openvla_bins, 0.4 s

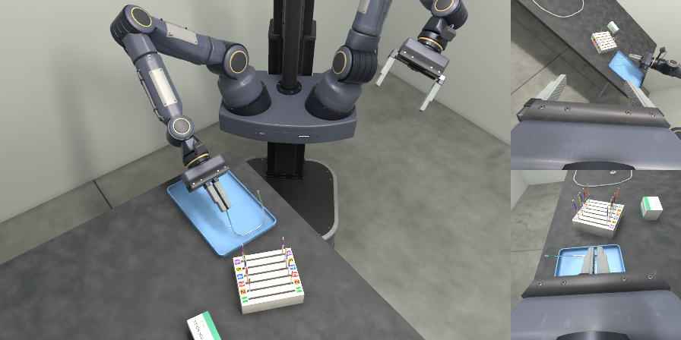R -78 90 1144, 52 85 -10, -80 44 -40, 5. L 350 -183 1092, -50 87 5, -87 -50 2, 110. Camera 991, -1 -68 -73

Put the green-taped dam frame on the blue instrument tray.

114 134 165 151 114 139 46 128 128 128 128 128 128 255
